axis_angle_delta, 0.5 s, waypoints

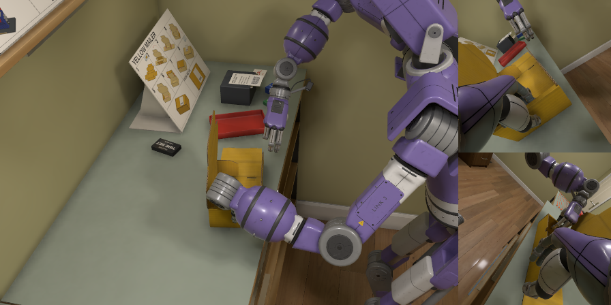R 439 -138 906, 14 2 -99, -1 100 2, 38, tips 15 20 125, 24 73 125, 6 74 126, -10 40 66. L 499 160 861, 3 -1 -100, -13 99 -1, 3, tips 15 -46 123, 23 -65 124, 6 -64 123, -10 -44 56. Base. Camera 230 1201 1921, 20 -76 -61, -97 -23 -4

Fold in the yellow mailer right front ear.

right position: 4.7 1.1 -4.0; rotation: 0.82 0.57 0.08 9.1; gripper: 3.9; thumb: 0.0 0.0 0.0; ring: 0.0 0.0 -0.1
left position: -0.1 0.0 -1.6; rotation: 0.18 0.95 0.25 1.5; gripper: 0.0; thumb: 0.4 -3.1 -1.7; index: -0.1 1.3 -0.4; middle: -0.1 1.2 -0.5; ring: 0.0 0.1 0.0
base: 0.0 0.0 0.0
